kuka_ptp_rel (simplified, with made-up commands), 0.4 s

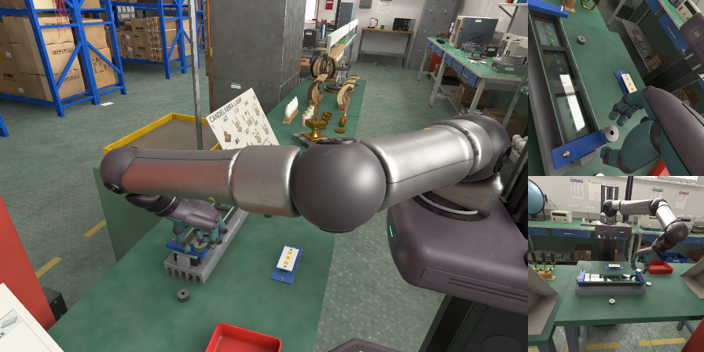R joints -54 83 -72 68 -132 -100 -51, 524 135 916, 1 -1 -100, -75 -66 0, 38, tips 15 20 124, 24 74 125, 6 73 125, -10 40 66, -22 39 60. Torso joints 751. Base. Camera 258 587 1376, 24 -84 -49, -95 -30 4

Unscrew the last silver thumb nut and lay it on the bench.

PTP_REL {A1 12.22, A2 -8.04, A3 14.46, A4 0.56, A5 8.46, A6 -0.38, A7 40.65}
GRIP(38.2)
